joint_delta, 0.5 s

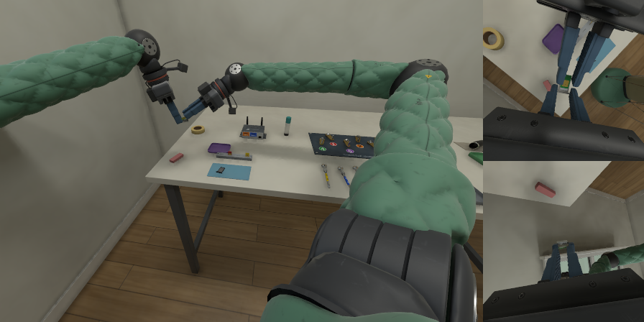R joints -21 103 25 117 148 -42 118, 678 -376 192, 36 79 -49, -92 37 -8, 15. L joints 99 -2 -80 78 106 -89 -32, 692 -346 180, -14 -22 -96, -91 41 3, 23. Torso joints 449. Camera 122 -71 425, 57 -58 -58, -71 -70 0

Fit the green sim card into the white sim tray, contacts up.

R487517504493508486489499 L500500500500500500500497
